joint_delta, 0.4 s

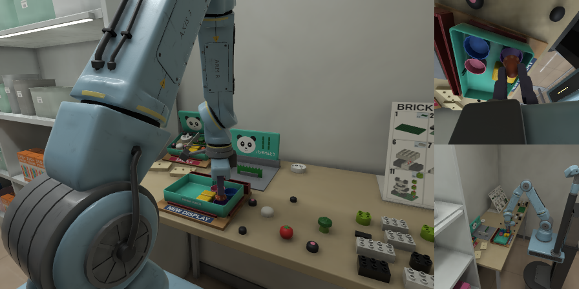R joints 6 29 16 131 -26 26 79, 436 43 77, 1 0 -100, -87 -50 0, 17. Torso joints 523. Base. Camera -58 -221 367, 84 46 -30, 47 -88 -3

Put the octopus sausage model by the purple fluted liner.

R494508492501498490508492 B500500500
